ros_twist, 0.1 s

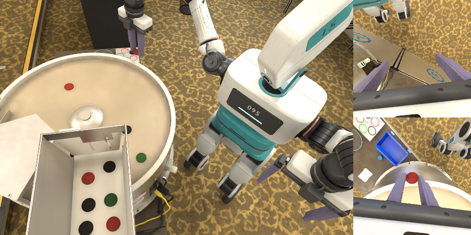R 224 -516 323, 1 1 -100, -6 100 1, 33. L 369 209 398, 0 0 -100, 0 100 0, 128. Base. Camera 695 54 975, -45 -30 -84, -67 74 9

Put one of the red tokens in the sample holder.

right_twist: {linear: {x: -0.118, y: -0.183, z: -0.047}, angular: {x: 0.04, y: 0.07, z: -0.71}}
right_gripper: {position: 0.029}
left_twist: {linear: {x: 0.000, y: 0.000, z: 0.000}, angular: {x: 0.00, y: 0.00, z: 0.00}}
left_gripper: {position: 0.128}
cmd_vel: {linear: {x: 0.000, y: 0.000}, angular: {z: 0.00}}
